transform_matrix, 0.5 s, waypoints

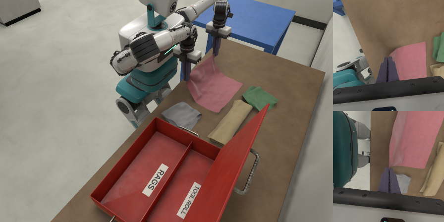R 274 -29 131, 8 -1 -100, 100 0 8, 2. L 291 248 130, 8 -1 -100, 99 -9 8, 2. Base. Camera 704 -803 904, -38 53 -76, 81 59 1
right matrix: 0.001 0.997 0.077 0.274 1.000 0.000 -0.011 -0.029 -0.011 0.077 -0.997 0.131; gripper: 0.002
left matrix: 0.095 0.993 0.077 0.291 0.996 -0.094 -0.005 0.248 0.002 0.077 -0.997 0.130; gripper: 0.002
base: 0.000 0.000 0.000

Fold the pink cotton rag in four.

right matrix: 0.012 0.999 0.045 0.301 1.000 -0.012 -0.007 -0.029 -0.006 0.045 -0.999 0.129; gripper: 0.000
left matrix: 0.066 0.997 0.047 0.313 0.998 -0.066 -0.001 0.248 0.002 0.047 -0.999 0.128; gripper: 0.000
